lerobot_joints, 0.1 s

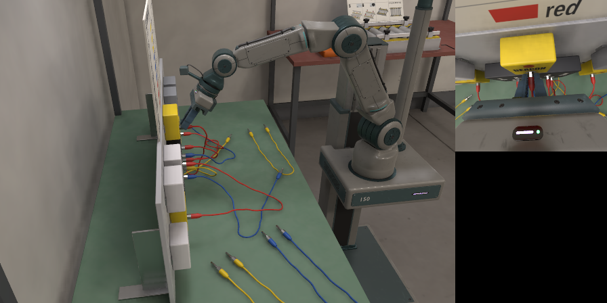R joints 73 23 -20 84 12 40 -6, 87 -653 258, 1 -57 -82, -100 -1 -1, 13. Torso joints 415. Base. Camera 1192 -648 821, -85 10 -52, 13 99 -2
{"j1.pos": 73.3, "j2.pos": 23.3, "j3.pos": -19.7, "j4.pos": 83.8, "j5.pos": 12.2, "j6.pos": 39.8, "j7.pos": -6.5, "grip.pos": 12, "t1.pos": 415.1, "forward.pos": 0.0, "left.pos": 0.0, "turn_left.pos": 0.0}

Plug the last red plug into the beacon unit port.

{"j1.pos": 73.2, "j2.pos": 23.1, "j3.pos": -19.8, "j4.pos": 83.9, "j5.pos": 12.0, "j6.pos": 40.1, "j7.pos": -6.3, "grip.pos": 0, "t1.pos": 415.0, "forward.pos": 0.0, "left.pos": 0.0, "turn_left.pos": 0.0}
